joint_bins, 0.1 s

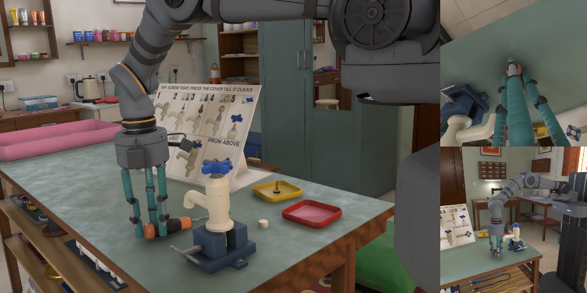R joints -19 16 71 60 -16 57 -123, 688 73 25, 0 -1 -100, 93 36 -1, 38. Torso joints 810. Base. Camera 24 435 365, 75 -62 -24, -65 -76 -6

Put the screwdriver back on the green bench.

128 128 128 128 128 128 128 115 128 128 128 128
